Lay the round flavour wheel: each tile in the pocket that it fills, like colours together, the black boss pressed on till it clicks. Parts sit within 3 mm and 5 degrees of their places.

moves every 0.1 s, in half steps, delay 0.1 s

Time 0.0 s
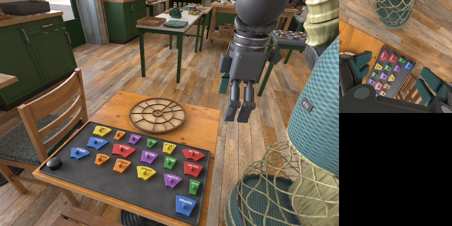C537 R544561339501600500489500401112e596442429

hold
B501500504
B504500515
B509500530
R498502497 B513501545
R499502496 B516501556
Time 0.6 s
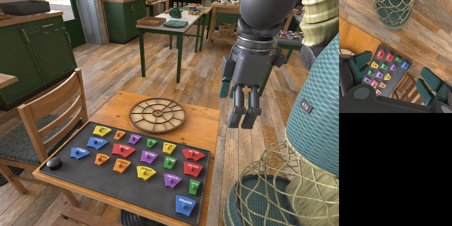C537 R543561328501600500498500400112e587442422

B518501564
B520501569
B521501571
R499500498 B520501569
B519501564
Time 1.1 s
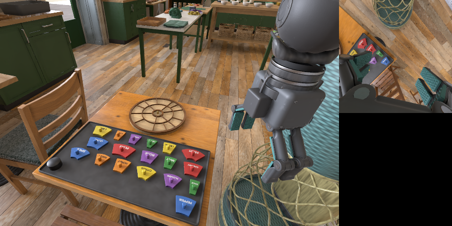C537 R547561296501600500523500403112e566442398

B516501555
B513501543
B509500529
R500500503 B504500513
hold
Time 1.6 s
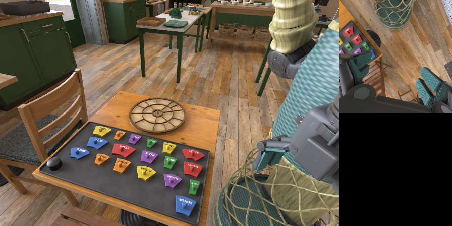C537 R552561279501600501537500407112e557442382

R500498503
hold
hold
hold
hold
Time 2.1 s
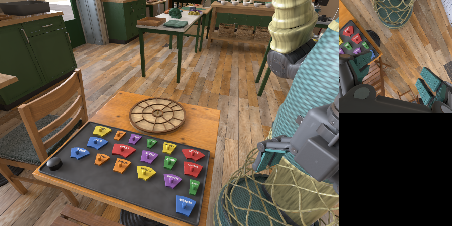C537 R552561279501600500537500407112e557442383

R489500509500504500460
R475502523498510501460
R458502538498516501460
R444502552500520500460e491496540
R429502561500526500460e487498548
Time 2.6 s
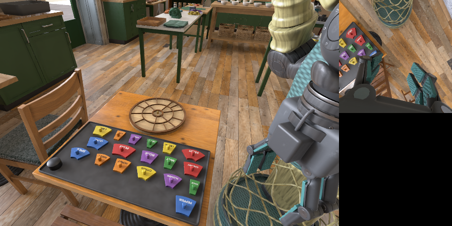C537 R544561287500600500526500403060e556441389

R421504567500528500470e490498551
R419504572501528502500e490498551
R420504573501528502500
R419504572501528502500
R419504572500528500500e492502545
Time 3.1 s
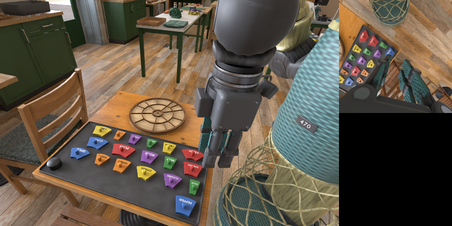C537 R522563306500600499500499400030e553440403

R419504572500530500500e489506544
R419504572501530502500e491506540
R419502572501528502500e490506536
R422502569503528500500e492506532
R432502559503526500500e493504523
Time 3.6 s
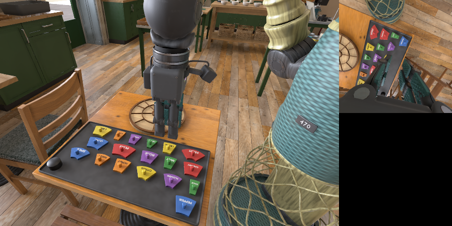C537 R500564326501600499473500404030e550442416

R446502545501522502500e497502515
R465500530501516502500e499500508
R482500516501510502500
R492500506
hold
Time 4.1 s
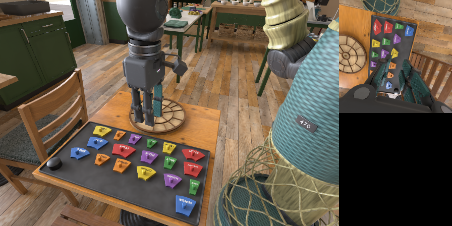C537 R491564334500600500460500408030e549443419

hold
hold
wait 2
R500500497
hold
hold
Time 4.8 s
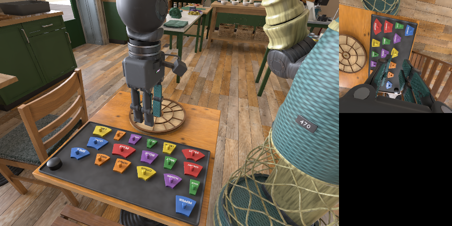C537 R491564334500600500460500408030e549443418

hold
R504512499500504500500
R508530497500506500500
R513552494500506500500
R518570494500508500500e484510467
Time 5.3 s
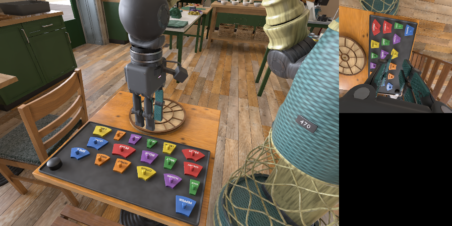C537 R493571333500600500457500410030e548443414

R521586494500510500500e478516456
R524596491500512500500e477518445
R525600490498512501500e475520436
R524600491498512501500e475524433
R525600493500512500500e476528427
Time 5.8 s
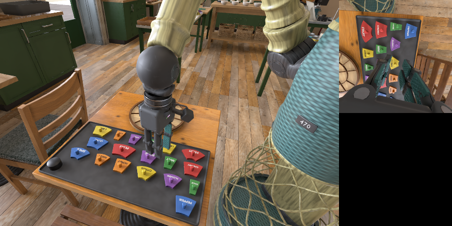C537 R499597331500600500448500415030e541449399

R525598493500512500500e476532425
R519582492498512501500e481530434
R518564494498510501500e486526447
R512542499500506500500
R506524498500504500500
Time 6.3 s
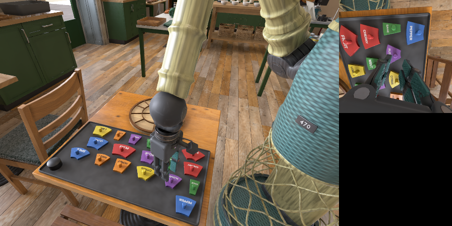C537 R504617329500600500440500420030e536456383

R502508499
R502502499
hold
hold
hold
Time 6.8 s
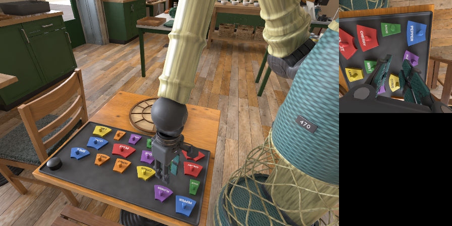C537 R504619329500600500439500421030e536457381

R493500491
R484502477500502500500
R476508463500506500500
R472510458500508500500
R477506467
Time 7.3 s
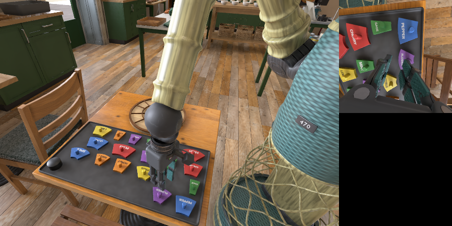C537 R499620322500600500436500423030e534460377

R487502480500504500500
hold
hold
R500500500
hold
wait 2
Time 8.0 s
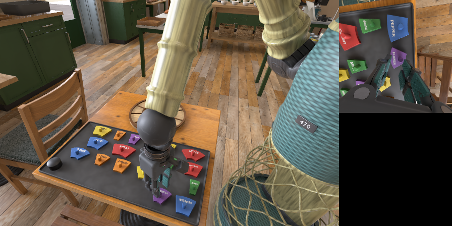C537 R497621319500600500435500424030e533462375

R495498491
R490502485
R493514491
R498524497
R500524500e490514490
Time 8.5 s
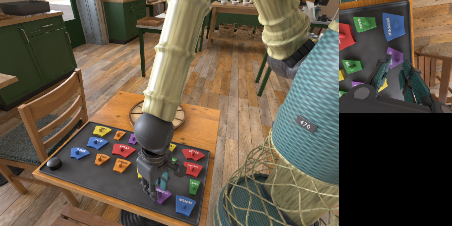C537 R496623317500600500435500424030e531464373

R500516500e491510495
R500508500e496504498
Re500500497
hold
R500498500500500500470
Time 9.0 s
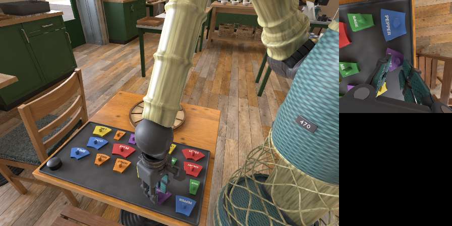C537 R496626317500600500435500424030e530466372

hold
hold
hold
hold
hold
R502480499
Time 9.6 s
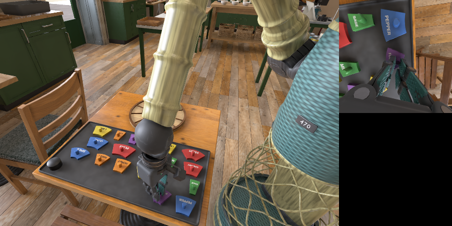C537 R496625317500600500435500424012e530466372

R501460502500498500500
R498450514500494500500e512472541
R497452528500486500500e506474556
R490462551500476500500e497478574
R487474577500466500500e489484590
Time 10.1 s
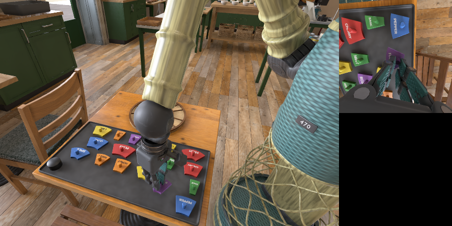C537 R495615322500600500441500419012e533460380

R484486599500458500500e483492608
R481496614502454499500e480500617
R477500620503454500500e482506623
R479500619501454502500
R480500620503454500500
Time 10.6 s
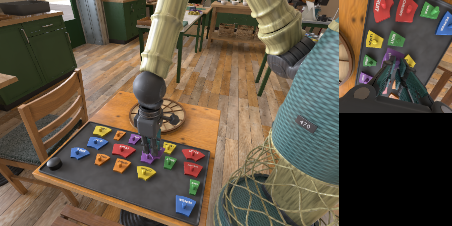C537 R490612354500600499482499402012e529459417

R478500621503454500500e499518631
R478500621502452499500
R478500621502452499500
R478500621501454502500e523532630
R479500619501454502500e529538630
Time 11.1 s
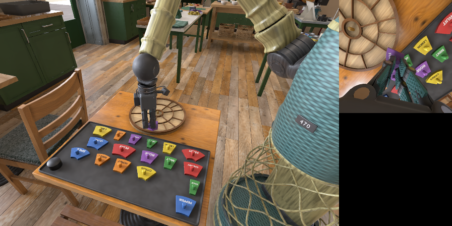C537 R484612387500600499527499404012e531466455

R479500619503452500500e533542626
R479500619503454500500e539542617
R482502606503458500500e538540600
R482504588503462500500e533538581
R487512561503470500500e518530549
